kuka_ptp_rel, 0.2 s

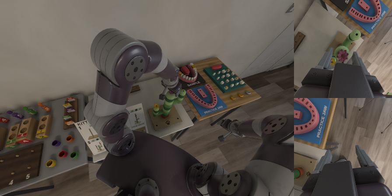R joints 22 -9 71 92 -55 -1 53, 410 -327 218, 40 -15 -90, -34 -94 1, 78. L joints -20 6 12 120 0 20 0, 428 57 364, 36 -13 -93, -33 -94 0, 63. Torso joints 748. Base. Head 25 57. Camera 5 28 891, 50 23 -84, 42 -91 0

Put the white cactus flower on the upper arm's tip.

R: PTP_REL {A1 0.02, A2 -0.16, A3 0.11, A4 0.05, A5 0.00, A6 -0.02, A7 -0.01}
L: PTP_REL {A1 -0.03, A2 -2.78, A3 -1.22, A4 0.99, A5 -0.04, A6 2.99, A7 0.07}
